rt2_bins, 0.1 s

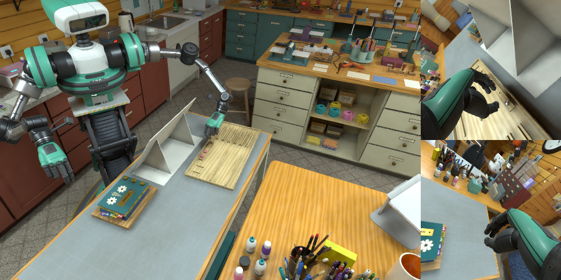R 551 -234 278, 25 3 -97, 95 17 25, 4, tips 15 37 124, 23 56 126, 6 56 126, -10 40 66, -21 39 60. L 368 472 86, -4 -1 -100, -37 93 1, 25, tips 15 -27 124, 24 -67 125, 7 -67 125, -10 -40 66, -21 -39 59. Base. Camera 1384 -160 977, -67 41 -61, 52 86 1

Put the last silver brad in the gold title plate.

0 128 128 128 128 128 128 245 128 128 128 128 128 128 128 128 128 128 128 128 128 128 128 127 129 126 129 127 128 187 128 128 128 128 128 128 128 128 128 128 128 128 128 128 128 128 128 128
